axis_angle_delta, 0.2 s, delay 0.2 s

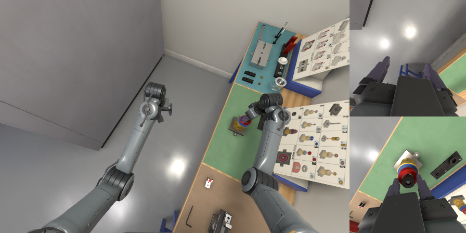R 517 -411 152, 0 0 -100, 44 -90 0, 47. L 513 83 217, 0 0 -100, 0 -100 0, 94. Base. Camera 216 1 928, 36 1 -93, 2 -100 0

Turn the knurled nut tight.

right position: 0.0 -0.1 0.0; rotation: 0.01 0.00 1.00 49.5
left position: 0.0 0.0 0.0
base: 0.0 0.0 0.0
